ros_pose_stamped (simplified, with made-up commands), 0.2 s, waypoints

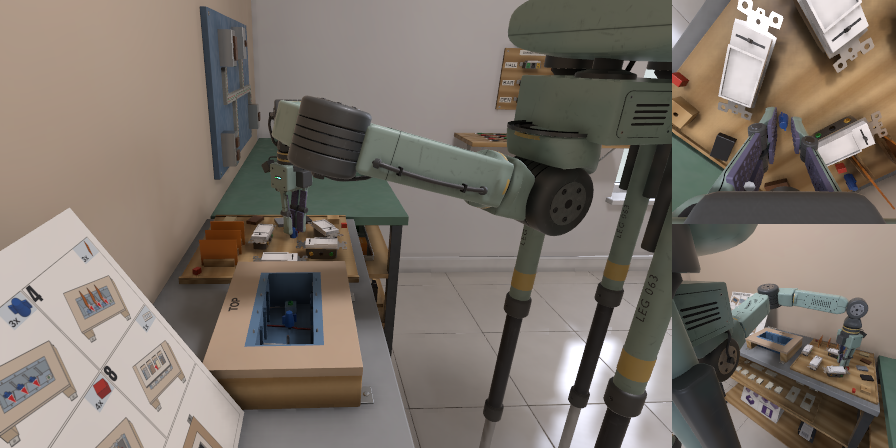R 575 -356 41, 0 0 -100, 78 63 0, 18. Base. Camera 700 553 405, -23 -90 -37, -97 23 2
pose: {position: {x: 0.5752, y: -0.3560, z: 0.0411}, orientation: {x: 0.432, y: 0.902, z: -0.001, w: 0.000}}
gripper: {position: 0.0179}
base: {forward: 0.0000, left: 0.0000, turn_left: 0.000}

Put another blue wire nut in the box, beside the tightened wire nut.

pose: {position: {x: 0.5756, y: -0.3557, z: 0.0407}, orientation: {x: 0.433, y: 0.902, z: -0.002, w: 0.001}}
gripper: {position: 0.0086}
base: {forward: 0.0000, left: 0.0001, turn_left: 0.000}
